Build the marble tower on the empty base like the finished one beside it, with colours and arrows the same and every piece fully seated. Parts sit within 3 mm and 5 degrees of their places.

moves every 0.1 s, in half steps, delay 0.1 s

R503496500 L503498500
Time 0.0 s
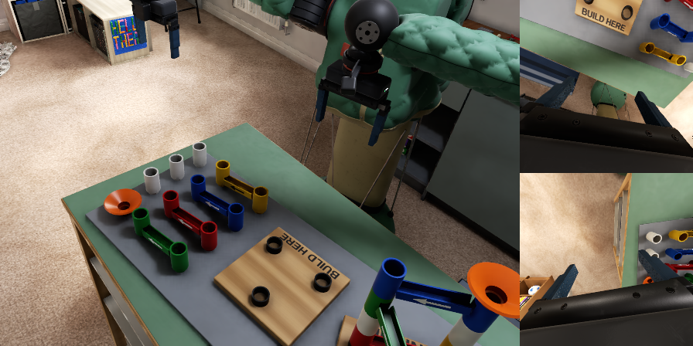C541 R439621502500600500579500439110e419586626 L547620423500600500421500561110e668586393

R507500495500502500500
R512508489500504500460
R526532471500512500460
R542558448500522500469
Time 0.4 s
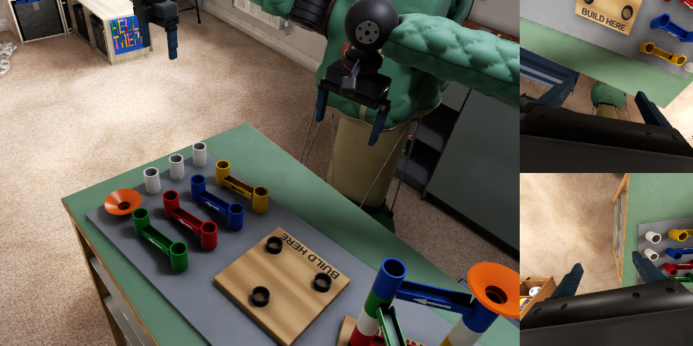C541 R441624500500600500577500436070e418586623 L547620423500600500421500561110e668586393

R558582427500528500500e488492410
R567594415498532501500e489490395
R570598413498536501500e491496384
R572598414500536500500e493502377
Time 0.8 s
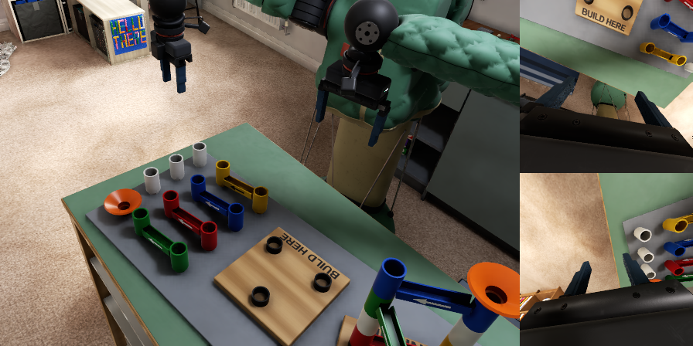C541 R453643483500600500560500420058e416584604 L547620423500600500421500561110e667585393

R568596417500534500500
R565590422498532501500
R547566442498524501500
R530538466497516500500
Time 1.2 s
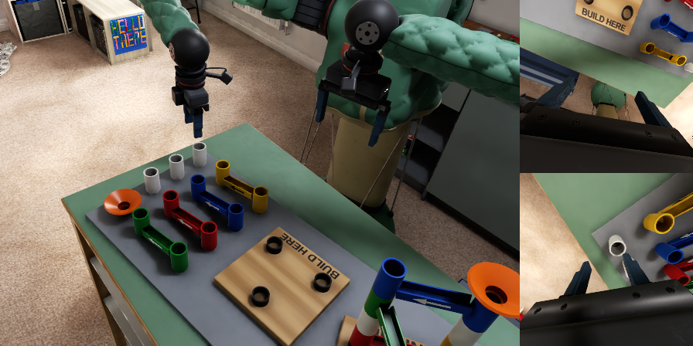C541 R466661467500600501541501409058e416586582 L547620423500600500421500561110e667585393

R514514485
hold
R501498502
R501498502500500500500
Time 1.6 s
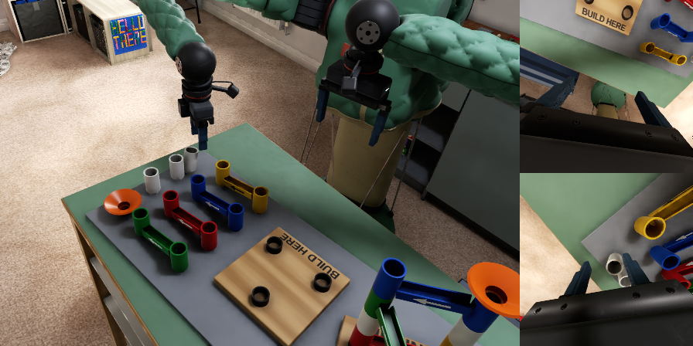C541 R468664465500600500538500408058e416587579 L547620423500600500421500561110e668585393

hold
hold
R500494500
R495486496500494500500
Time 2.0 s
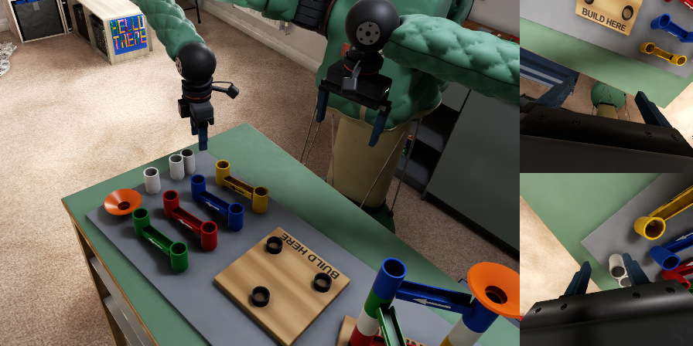C541 R467664465500600500538500408058e416587579 L547620423500600500421500561110e668585393

R489480488500486500500e502496486
R478486476500474500500e504498475
R468500466500466500500
R471516469500470500500
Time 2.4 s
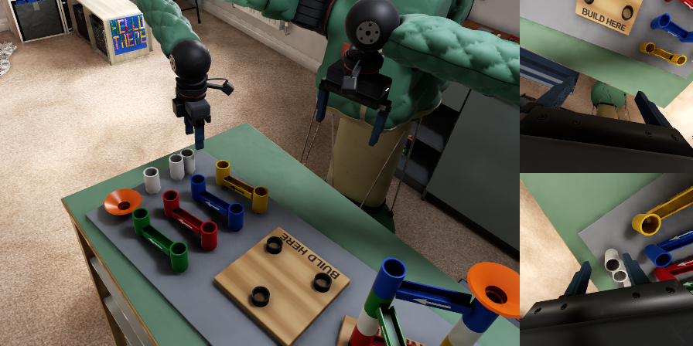C541 R462662459500600500556500417058e417587576 L547620423500600500421500561110e668585393

R483526483500480500500
R493536493
R499544498
R501550502498500501500
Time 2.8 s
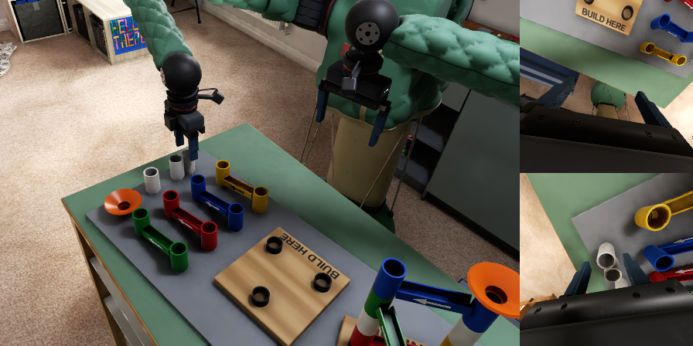C541 R460669457500600500561500420058e416591574 L547620423500600500421500561110e668585393

R502552503e499522481
R500538503
R501524502500500500460
R501508502500500500460
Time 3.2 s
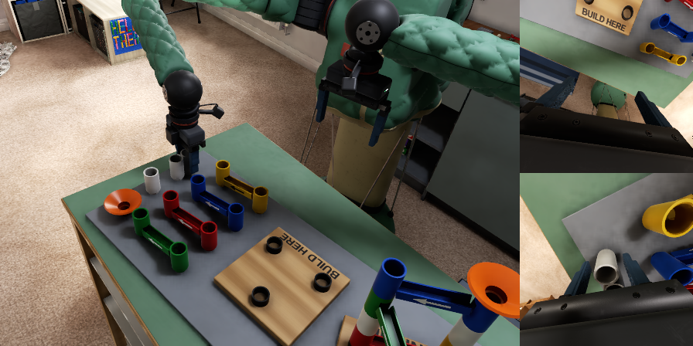C541 R460678458500600500561500421058e416594572 L547620423500600500421500561110e668585393

R501500502500500500460
R501496502500500500460
R501498502500500500466
R501498502
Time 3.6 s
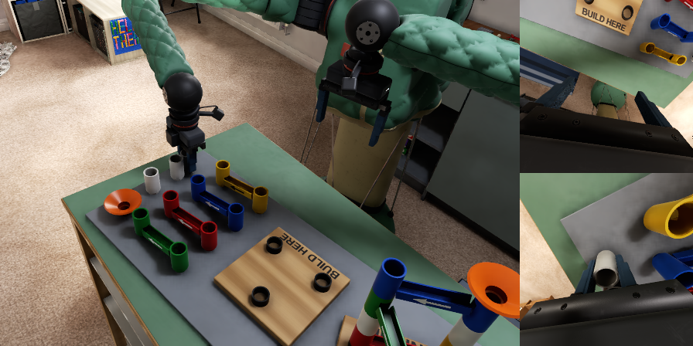C541 R460679458500600500561500421034e416594572 L547620423500600500421500561110e668585393

R501496502
R501486502
R504472499
R517440486498502501500
R536412467
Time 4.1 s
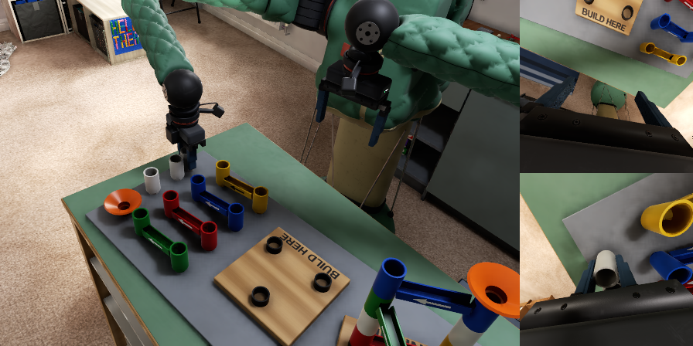C541 R462673456500600500560500420034e416592572 L547620423500600500421500561110e668585393

R562400439500506500500e529452420
R583408414502508499500e541448389
R590440399501510502500e549466372
R588468393500510500500e554484366
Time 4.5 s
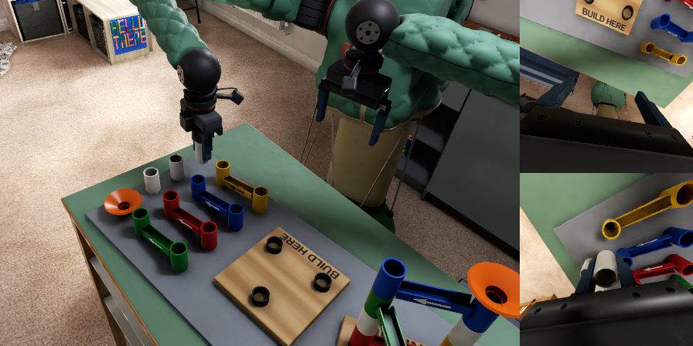C541 R477656440500600501556501417034e424582553 L547620423500600500421500561110e668585393

R580488389500510500500e556498369
R573494386497510500500e562504370
R568498382497510500500e567514371
R563498379497508500500e574516376
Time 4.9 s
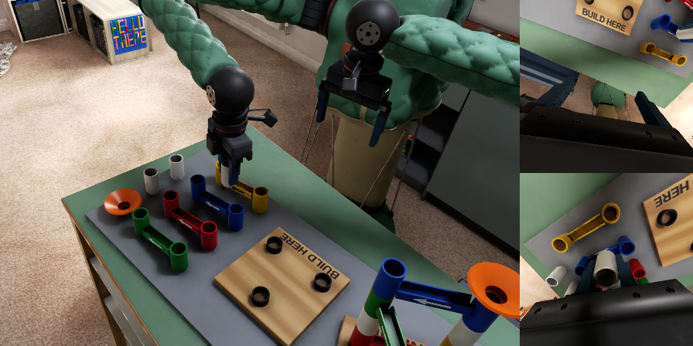C541 R492654415500600501550501413034e436580527 L547620423500600500421500561110e668585393

R556498376498508501500e580520379
R548498375498510501500e585526382
R539502372498510501500e592534385
R532508369497510500500e599542387
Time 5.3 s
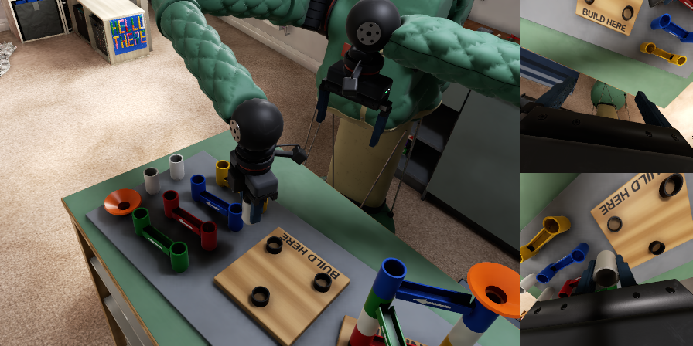C541 R504655388500600501544501410034e454583503 L547620423500600500421500561110e667585393

R526530375497508500500
R519550386497508502500
R511552419497506502500
R502536454
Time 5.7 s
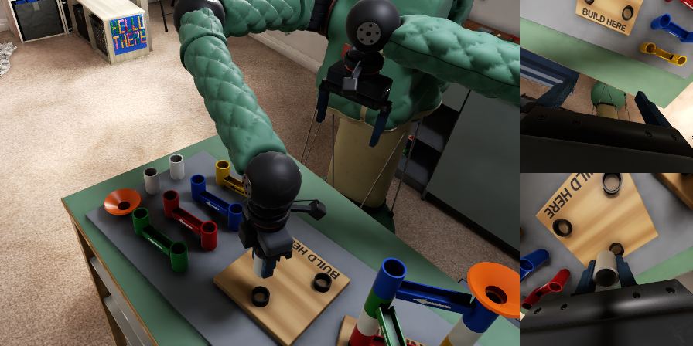C541 R509664365500600501539501408034e472593486 L547620422500600500421500561110e667585393

R494516485
hold
hold
hold
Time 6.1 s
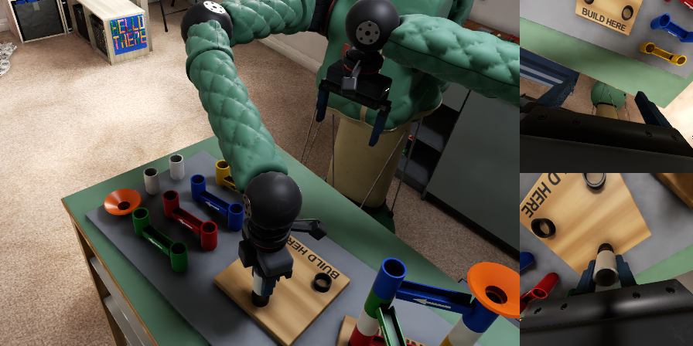C541 R508666362500600500539500408034e473595484 L547620423500600500421500561110e667585393

hold
hold
R499496506
R497494507
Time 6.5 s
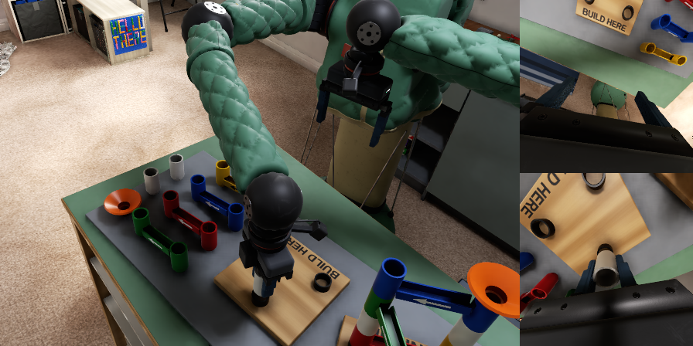C541 R508666362500600500539500408034e473595484 L547620423500600500421500561110e667585393

hold
hold
hold
R500504503
R501514504
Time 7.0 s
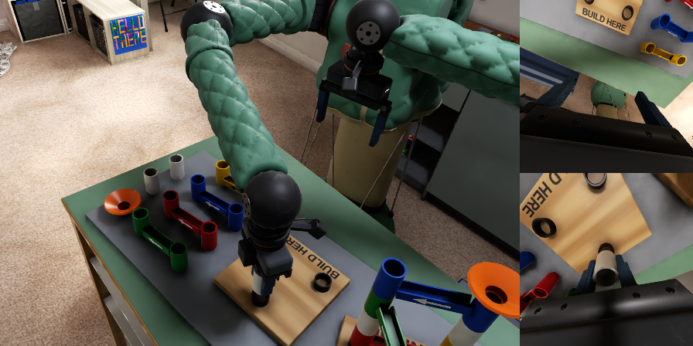C541 R508666362500600500539500408034e473595484 L547620423500600500421500561110e667585393

R501518504
R500514503499502498500
R500512503
R500512503500500500500
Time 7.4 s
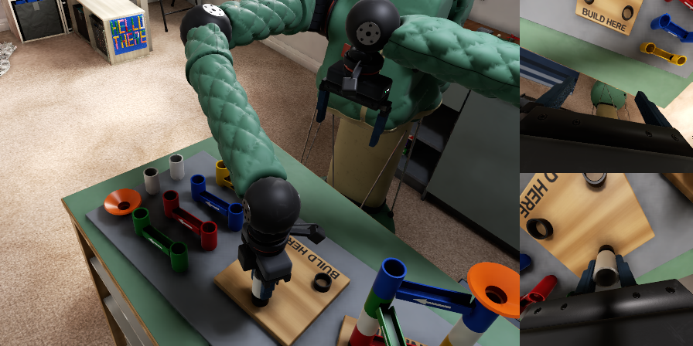C541 R508670363500600500538500407034e472597484 L547620423500600500421500561110e667585393

R501512504
R500510503
R500504503
hold
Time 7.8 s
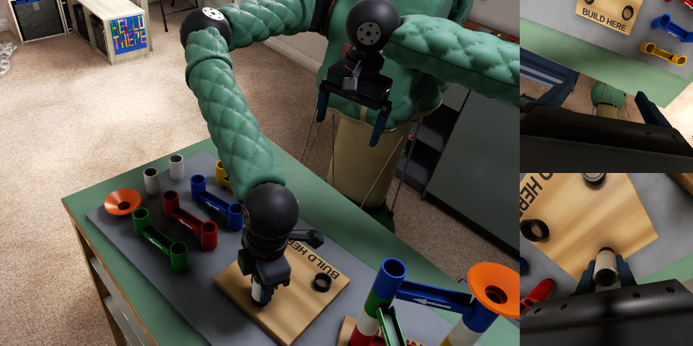C541 R508672363500600500538500408034e473598484 L547620423500600500421500561110e667585393

hold
R500502503500500500524 L515498504
R500500503 L537496508
R500490503 L575496513
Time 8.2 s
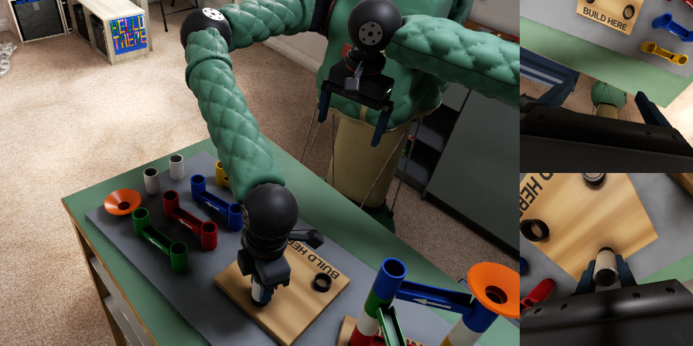C541 R508672363500600500538500408037e473598484 L551620423500600500421500561110e671586393

R501474504 L598496516
R502438503 L588496516e582522518
R501412504500500500488 L556496514500500500500e552512514
R493416510500504500500 L524496510
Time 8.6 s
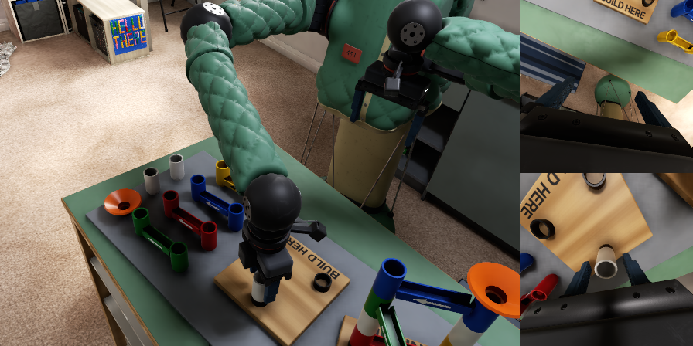C541 R508662363500600500538500408056e473593485 L568620425499600500421500561110e687589397

R481438518500512500500
R460468544500532500500e471478528
R436486573500552500500
R417492597500566500500
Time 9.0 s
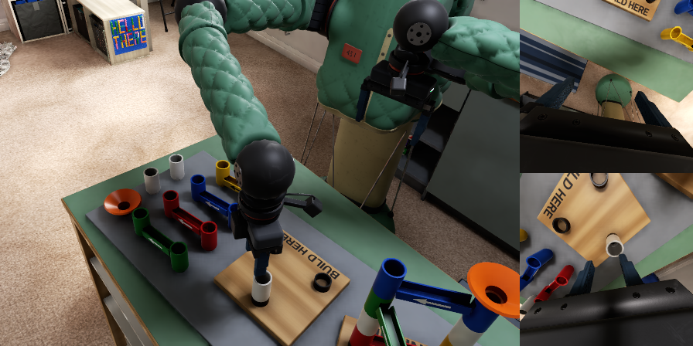C541 R498654373500600500511500401046e465585493 L568620425500600500421500561110e688589397

R410496608500574500500
R409496610500576500500
R406502609500578500500e426482590 L501498502
R411520603500574500500e438490581
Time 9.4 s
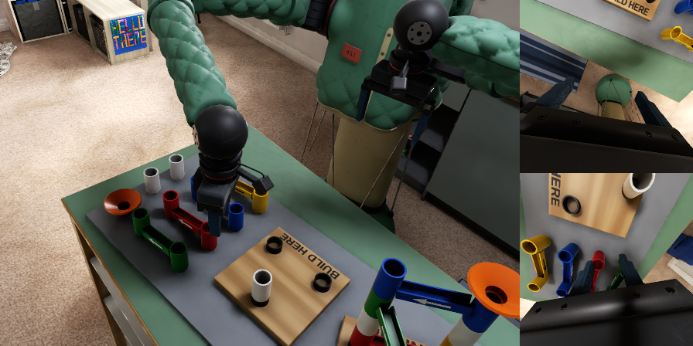C541 R482654393499600500464500407046e446579514 L569620426500600500421500561110e688589397

R420542594500568500500e445506571
R440546570502550499500e460518548
R464534543502530499500
R487518519500512500500
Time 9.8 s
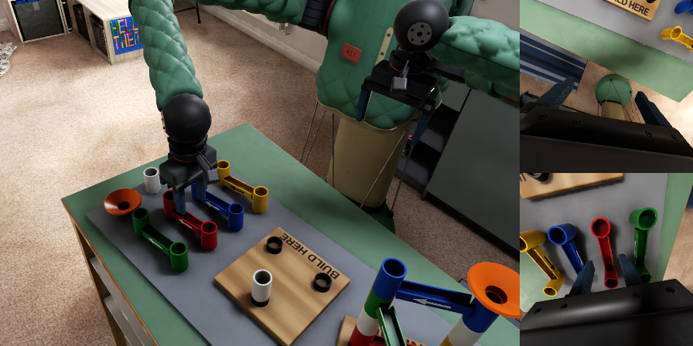C541 R469663407500600500433500426046e437579527 L568620426500600500420500561110e689589397

hold
hold
hold
hold
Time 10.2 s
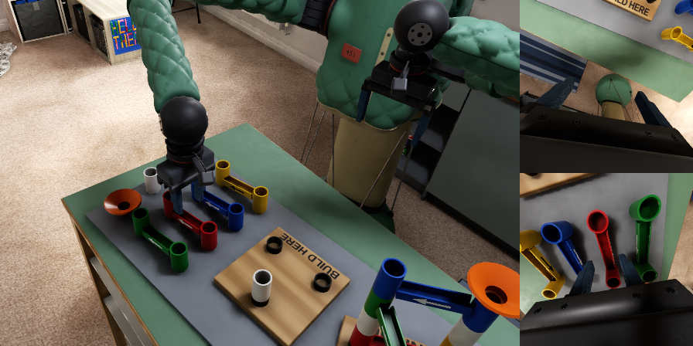C541 R469664408500600500432500427046e436579528 L569620425500600500421500561110e688589397

hold
L498496504
L499494506
hold
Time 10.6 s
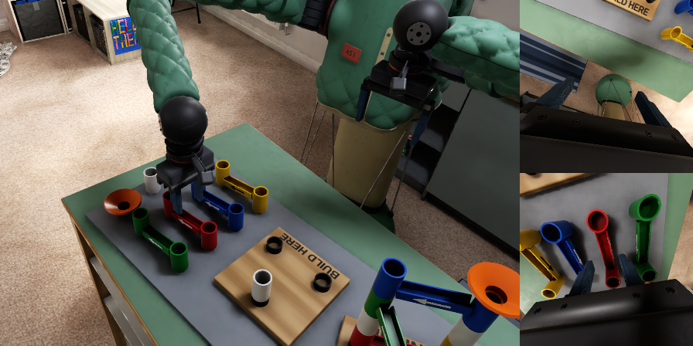C541 R468664408500600500432500427046e436579528 L568620426500600500421500561110e688589397

hold
hold
R501522502
R501548502
R500566503
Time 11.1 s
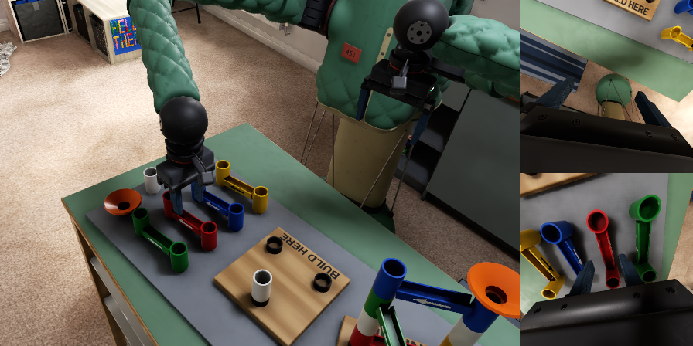C541 R469669408500600500432500427046e436582527 L569620426500600500421500561110e688589397

R498562501
R500548503
R501528502500500500460
R501510502500500500460
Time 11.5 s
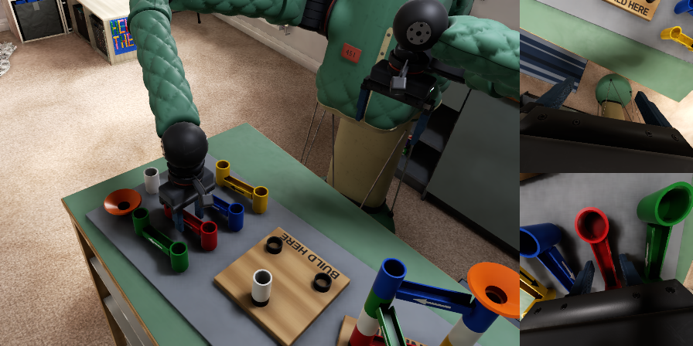C541 R468679408500600500432500427046e435587525 L568620426500600500421500561110e688589397

R501502502500500500463 L501496504
R500498503
R501496502
R507490500e510504483
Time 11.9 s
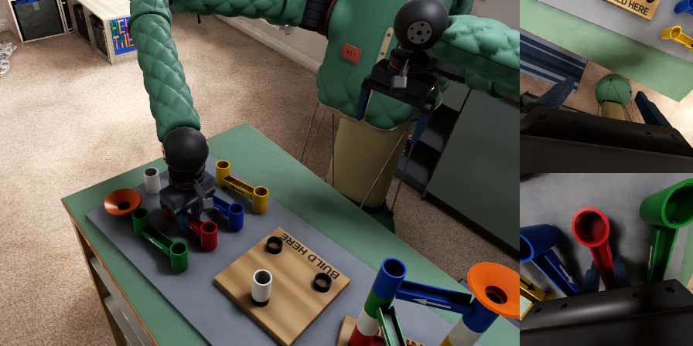C541 R469680408500600500432500427023e435588525 L568620426500600500421500561110e688589397

R521478495e516494478
R550448481
R580422470
R600406461
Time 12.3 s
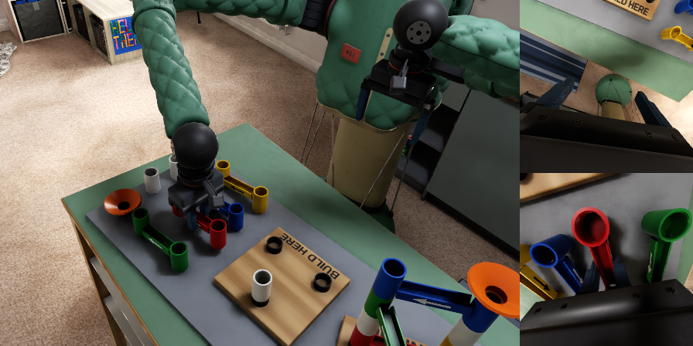C541 R478671403500600500432500427023e440582520 L568620426500600500421500561110e688589397

R610406458e561466437
R610430458e566474434
R610456458e568488430
R609486456e569508424
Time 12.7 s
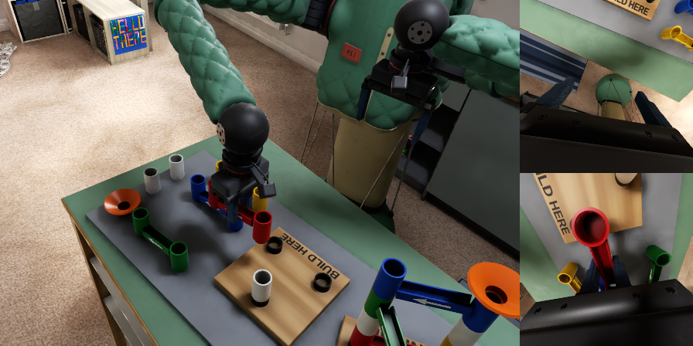C541 R502657394500600501432500427023e453575508 L569620426500600500421500561110e688589397

R607506458e569518424
R606534459e569536421
R592550466e562544429
R563546477e544540449
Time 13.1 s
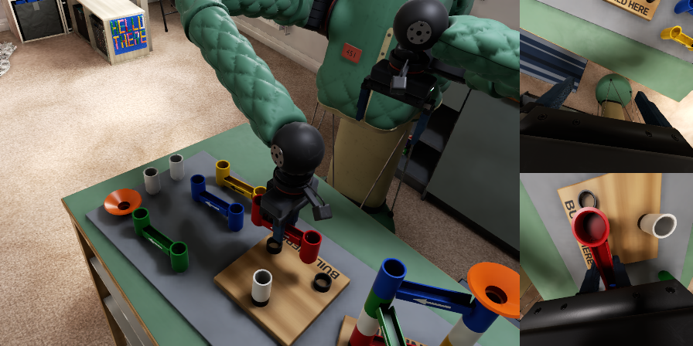C541 R523663385499600501432500427023e466578495 L569620426500600500421500561110e688589397

R533528488
R510512497
hold
R500496503
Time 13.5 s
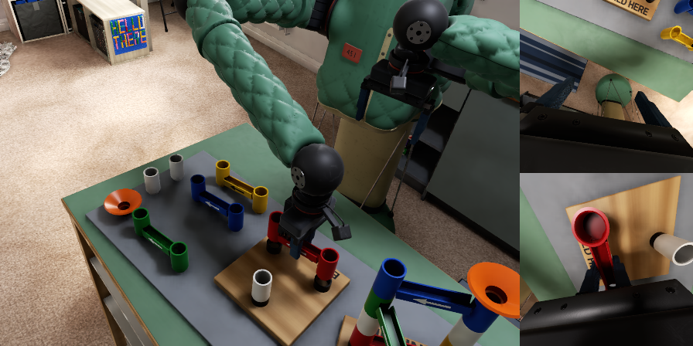C541 R527667383500600500432500427023e469580492 L568620426500600500421500561110e687588397

hold
hold
hold
R500504503
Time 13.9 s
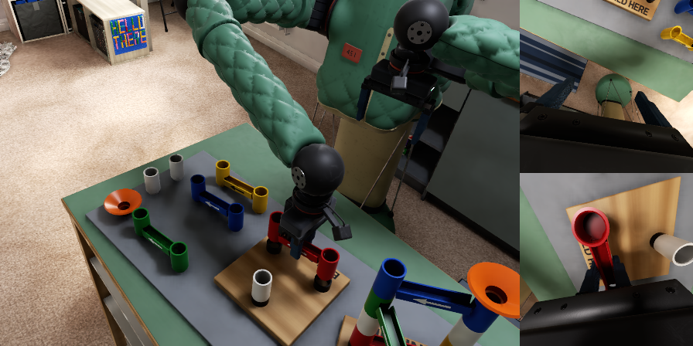C541 R528667383500600500432500427023e469580492 L569620426500600500421500561110e688589397

R500512503
R501516502
R501516502
R500514503
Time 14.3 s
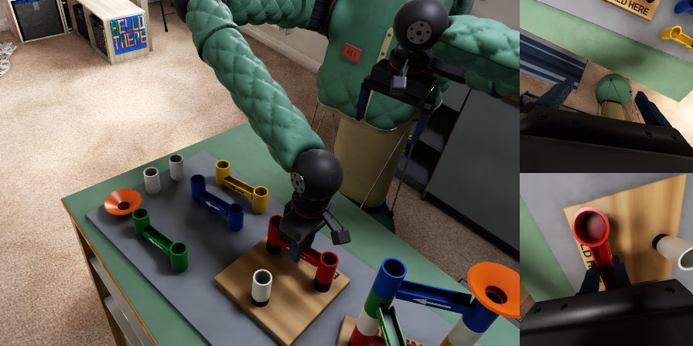C541 R528671383500600501432500427023e469582491 L568620426500600500421500561110e688589397

R500512503
R500510503
R500508503
R500504503
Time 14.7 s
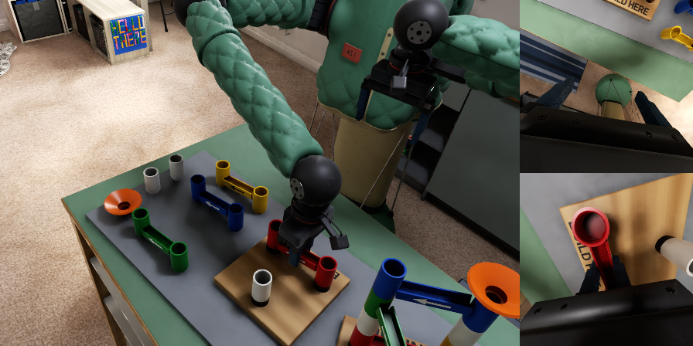C541 R528673383500600500432500427023e469584490 L568620426500600500421500561110e688589397

hold
hold
R500504503499500498523
hold
hold
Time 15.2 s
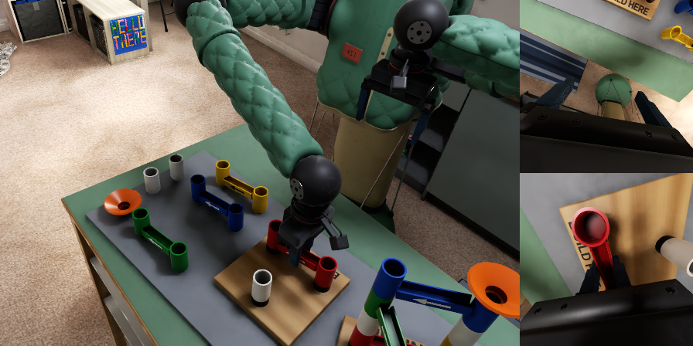C541 R528674383500600500432500427036e469584490 L568620426500600500421500561110e688589397

hold
R501492504
R501486504
R500474503
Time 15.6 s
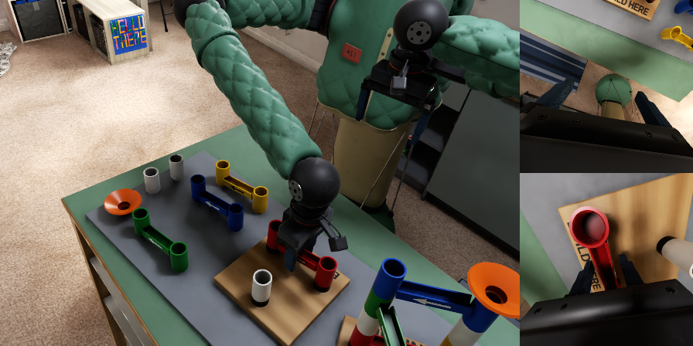C541 R528674383500600500432500427046e468584491 L568620426500600500421500561110e688589397

R500446503
R496418508
R487404527e493458522
R473408551
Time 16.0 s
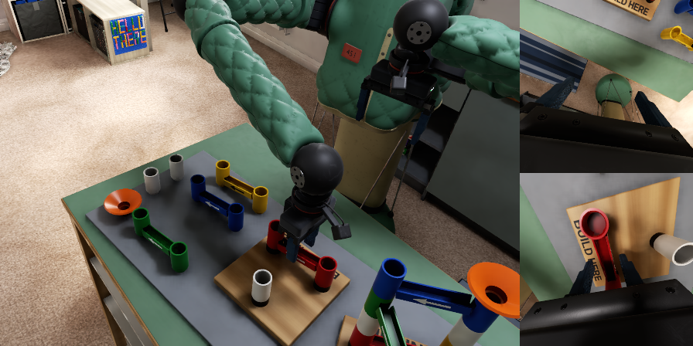C541 R527662384500600500432500427046e467577494 L568620426500600500421500561110e688589397

R454430580
R438462603
R433488612e428486581
R431496616
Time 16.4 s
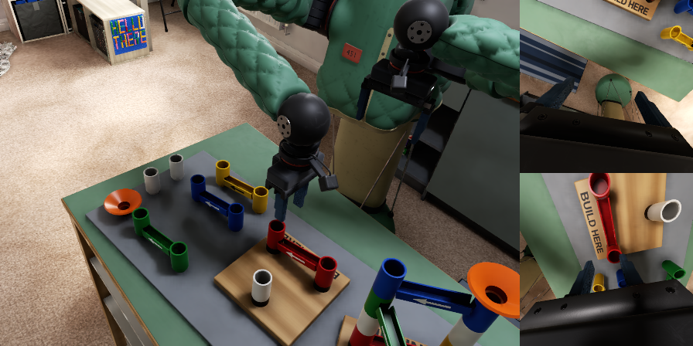C541 R517650401500600499432500427046e453568512 L568620426500600500421500561110e688589397

R433508617
R433520619
R435544613e438522581
R442562598e450526568
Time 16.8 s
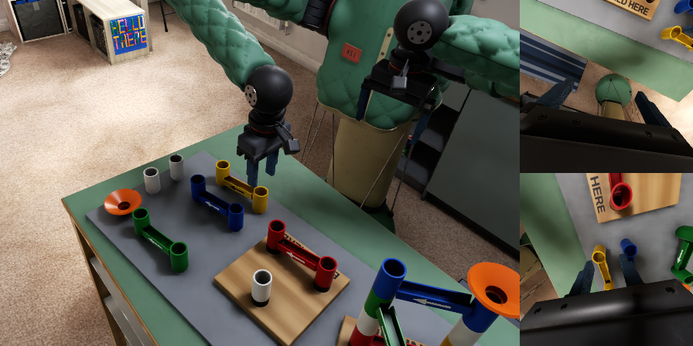C541 R502655427500600499432500427046e438568533 L568620426500600500421500561110e688589397

R461556570e466528542
R479534540e480524520
R493514517501500502500e493516500
R497502507
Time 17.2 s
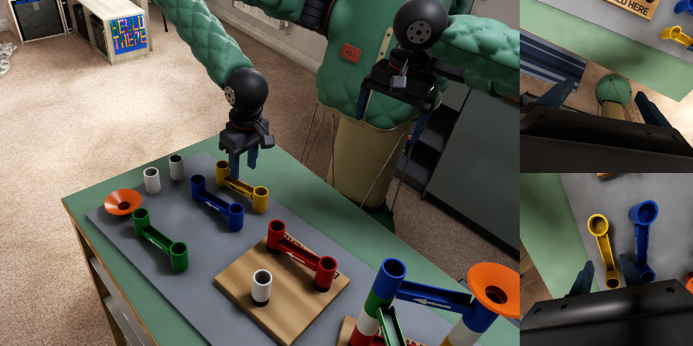C541 R496664437500600500432500427046e433571540 L568620426500600500421500561110e688589397

R500498503
hold
R500502503
R500522503
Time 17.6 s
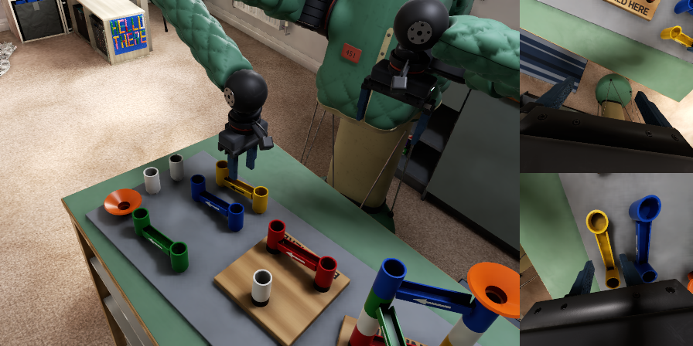C541 R496664437500600500432500427046e433571540 L568620426500600500421500561110e688589397

R500546503
R500562503
R500562500
R500548503e499530478
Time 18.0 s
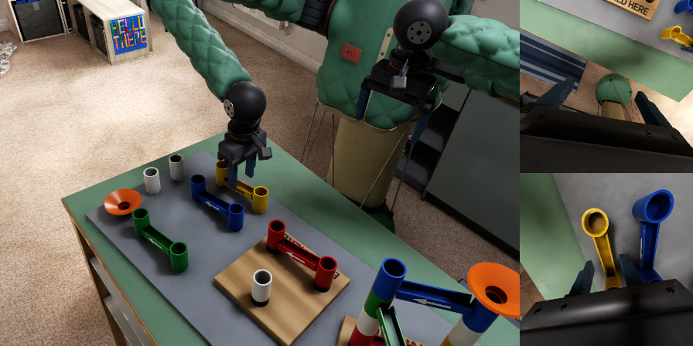C541 R496674437500600500432500427046e432578537 L568620426500600500421500561110e688589397

R500530503500500500460e500518486
R501512504499500498460
R500502503500500500460
R500498503500500500466
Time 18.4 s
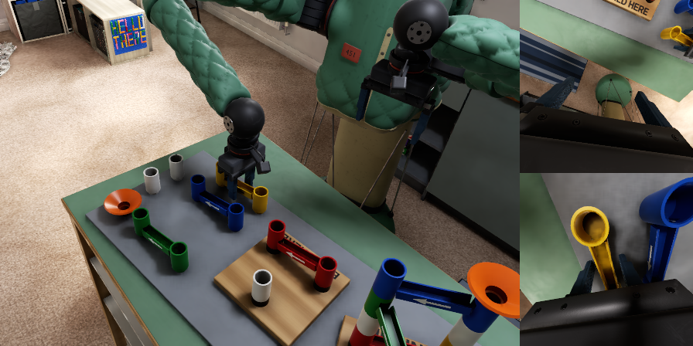C541 R496680437500600500432500427023e432579536 L568620426500600500421500561110e688589397

hold
hold
R501496502500502500500
R510486497500508500500
